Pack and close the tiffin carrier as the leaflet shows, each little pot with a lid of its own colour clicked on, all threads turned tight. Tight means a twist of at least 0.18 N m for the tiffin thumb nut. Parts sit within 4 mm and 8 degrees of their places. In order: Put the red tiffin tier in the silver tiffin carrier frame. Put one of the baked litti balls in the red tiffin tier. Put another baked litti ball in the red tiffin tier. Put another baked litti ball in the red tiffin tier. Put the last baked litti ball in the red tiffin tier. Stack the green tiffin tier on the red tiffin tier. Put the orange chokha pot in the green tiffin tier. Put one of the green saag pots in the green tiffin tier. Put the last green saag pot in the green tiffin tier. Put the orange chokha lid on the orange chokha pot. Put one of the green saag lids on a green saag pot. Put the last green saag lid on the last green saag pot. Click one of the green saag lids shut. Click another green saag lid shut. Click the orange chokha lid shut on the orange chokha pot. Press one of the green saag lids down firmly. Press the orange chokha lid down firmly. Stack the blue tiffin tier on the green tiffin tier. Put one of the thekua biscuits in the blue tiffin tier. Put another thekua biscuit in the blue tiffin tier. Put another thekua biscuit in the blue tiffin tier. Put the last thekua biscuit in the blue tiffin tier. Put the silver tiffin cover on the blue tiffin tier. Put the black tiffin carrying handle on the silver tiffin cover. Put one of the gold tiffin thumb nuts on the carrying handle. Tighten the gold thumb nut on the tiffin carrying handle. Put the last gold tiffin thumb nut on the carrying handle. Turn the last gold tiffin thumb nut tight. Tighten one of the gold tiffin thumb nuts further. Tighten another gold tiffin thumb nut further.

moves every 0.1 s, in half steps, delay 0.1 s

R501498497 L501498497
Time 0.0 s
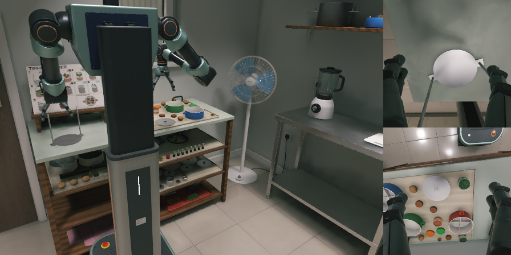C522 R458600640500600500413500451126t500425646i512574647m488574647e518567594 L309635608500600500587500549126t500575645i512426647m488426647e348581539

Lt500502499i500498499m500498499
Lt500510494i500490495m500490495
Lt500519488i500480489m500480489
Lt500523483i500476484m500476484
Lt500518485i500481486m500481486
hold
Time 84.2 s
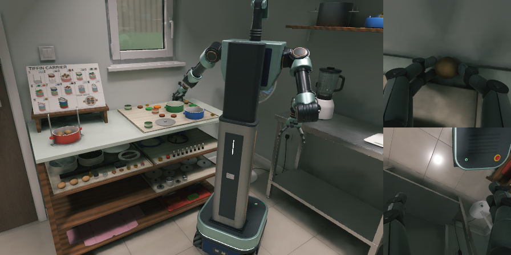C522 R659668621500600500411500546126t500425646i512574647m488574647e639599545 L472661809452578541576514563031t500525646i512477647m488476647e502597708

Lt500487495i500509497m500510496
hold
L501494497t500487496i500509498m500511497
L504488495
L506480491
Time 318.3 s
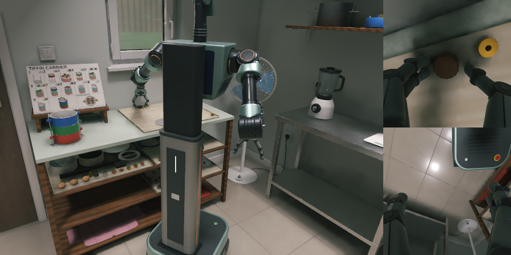C522 R582668570500600500411500546126t500425646i512574647m488574647e561599494 L404660746493599509597505523055t500536646i512465647m488465646e421588663

Lt500489500i500511500m500511500
Lt500496499i500504499m500503500
Lt500492498i500506498m500505499
Lt500487496i500509497m500508498
Li500510497
L501494497t500486495i500511497m500510497
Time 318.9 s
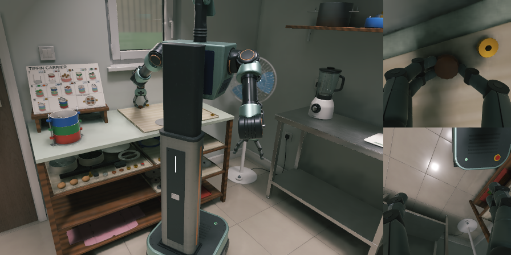C522 R582668570500600500411500546126t500425646i512574647m488574647e561599494 L404660746493599509597505523032t500525645i512476646m488476646e421588663

L501476497t500491497i500508498m500507498
L503454498
L515430493500508500500
L530412489500516500500
L544404483500522500500t500490497i500509498
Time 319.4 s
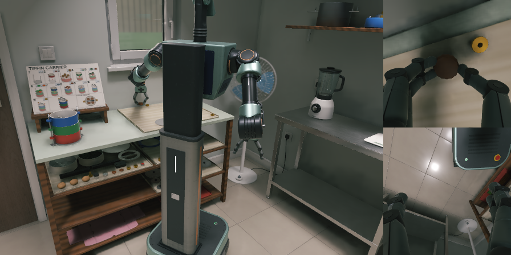C522 R582668570500600500411500546126t500425646i512574647m488574647e561599494 L406649745493599509598505520032t500525645i512476646m488476646e414585660

L552400482500526500500t500489497i500510498m500508498
L557400482499530498500t500488496i500511497m500509497
L559404481499532498500t500487496m500510497
L559408481499530498500
L554416481499528498500m500509498
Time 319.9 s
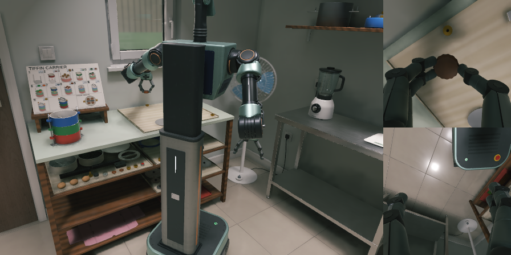C522 R582668570500600500411500546126t500425646i512574647m488574647e561599494 L419625741495599511600506496031t500525645i512476647m488476646e407579658

L540434485500522500500
L530452489500516500500
L516474495t500489497i500509498m500508498
L505492497499502498500t500491497i500508498m500506498
hold
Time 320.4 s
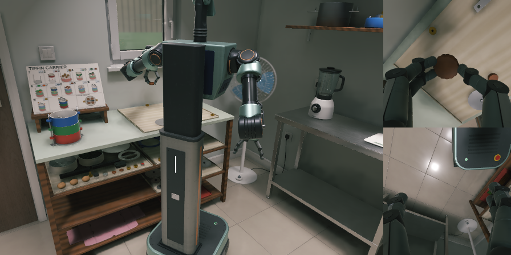C522 R582668570500600500411500546126t500425646i512574647m488574647e561599494 L429610738497599512598506479031t500525645i512476647m488476646e407576659

hold
hold
B494501506
B483502517
B471503529
